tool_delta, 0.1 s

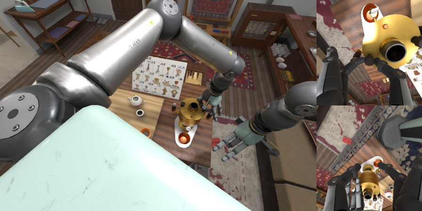R 323 534 157, -1 100 0, -82 -1 -57, 40, tips 0 -30 145, 23 103 129, 0 28 147, -23 102 129. L 262 611 364, 0 100 0, -74 0 67, 19, tips 0 20 145, 23 -84 143, 0 -17 146, -23 -81 144. Base. Head 35 58. Camera 875, 0 85 53, 100 0 0

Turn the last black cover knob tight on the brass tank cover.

R500500500500500500501t500499500i500499500m500501500r500500500 L500501500500500550485t500487495i500496497m500518493r500501500 B500500500
